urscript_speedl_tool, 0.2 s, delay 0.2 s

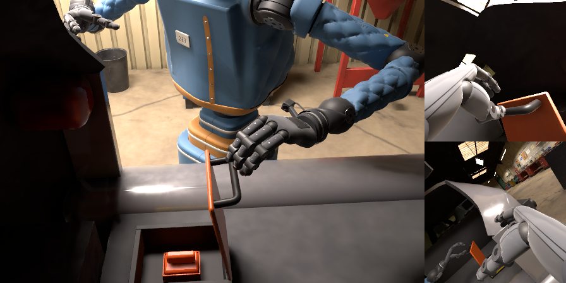R -297 309 918, 79 15 -60, -59 -11 -80, 96, tips 17 -13 122, 29 106 124, 6 107 125, -18 107 121. L 47 397 489, -71 57 -41, 38 80 45, 30, tips 17 -23 123, 26 -70 125, 6 -70 125, -15 -70 120. Camera 705, -1 58 81, 100 1 0

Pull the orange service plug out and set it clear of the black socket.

speedl(in_tool([0.000, 0.000, 0.001, 0.00, 0.00, 0.00]), a=5) # right
rq_move(0) # right
set_thumb([0.000, 0.000, 0.000]) # right
set_index([0.000, 0.000, 0.000]) # right
set_middle([0.000, 0.000, 0.000]) # right
set_ring([0.000, 0.000, 0.000]) # right
speedl(in_tool([0.056, -0.061, 0.054, -0.29, -0.26, -0.61]), a=5) # left
rq_move(175) # left
set_thumb([0.000, 0.000, 0.000]) # left
set_index([0.000, 0.000, 0.000]) # left
set_middle([0.000, 0.000, 0.000]) # left
set_ring([0.000, 0.000, 0.000]) # left
